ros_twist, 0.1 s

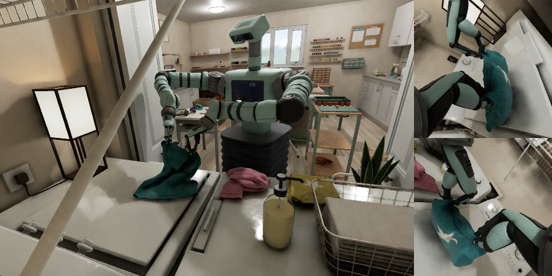R 511 -111 165, 24 9 -97, 68 69 24, 0, tips 13 29 104, 19 40 105, 4 39 105. L 473 -14 130, 24 9 -97, -84 51 -16, 0, tips 13 -32 105, 18 -44 106, 2 -42 107. Base. Camera 976 555 470, -68 -65 -35, -67 74 -6

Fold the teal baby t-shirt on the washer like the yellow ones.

right_twist: {linear: {x: 0.000, y: 0.000, z: 0.000}, angular: {x: 0.00, y: 0.00, z: 0.00}}
right_gripper: {position: 0.000}
right_thumb: {thumb_x: 0.000, thumb_y: 0.000, thumb_z: 0.000}
right_index: {index_x: 0.000, index_y: 0.000, index_z: 0.000}
right_middle: {middle_x: 0.000, middle_y: 0.000, middle_z: 0.000}
left_twist: {linear: {x: 0.000, y: 0.000, z: 0.000}, angular: {x: 0.00, y: 0.00, z: 0.00}}
left_gripper: {position: 0.000}
left_thumb: {thumb_x: 0.000, thumb_y: 0.000, thumb_z: 0.000}
left_index: {index_x: 0.000, index_y: 0.000, index_z: 0.000}
left_middle: {middle_x: 0.000, middle_y: 0.000, middle_z: 0.000}
cmd_vel: {linear: {x: 0.000, y: 0.000}, angular: {z: 0.00}}
